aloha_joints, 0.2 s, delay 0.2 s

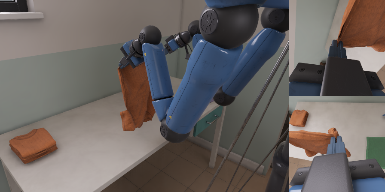R joints -3 16 138 11 -105 -6, 547 -147 1244, 74 23 -64, 30 -95 0, 3. L joints -18 16 136 -8 -101 -70, 550 90 1244, 78 -12 -62, -63 -17 -76, 3. Torso joints 790. Base. Camera -115 675 1484, 62 -67 -40, -73 -68 2
[-0.320, 0.282, 2.379, -0.137, -1.761, -1.230, 0.03, -0.057, 0.280, 2.410, 0.193, -1.825, -0.111, 0.03, 0.790, 0.000, 0.000, 0.000]

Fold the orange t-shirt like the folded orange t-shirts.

[-0.324, 0.279, 2.389, -0.142, -1.768, -1.231, 0.00, -0.057, 0.277, 2.422, 0.193, -1.831, -0.109, 0.00, 0.790, -0.001, 0.000, 0.000]
